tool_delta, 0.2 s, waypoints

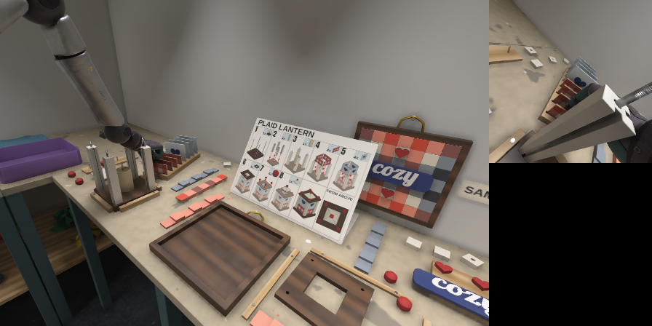R -359 405 857, 7 98 20, 30 -21 93, 2, tips 15 38 125, 24 55 126, 6 55 125, -10 40 66, -22 39 59. Base. Camera 466, 2 41 91, 100 -4 0

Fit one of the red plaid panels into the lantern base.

R501501496500500500498t502522491i498491496m500492496r500500495l501500497 B500500500
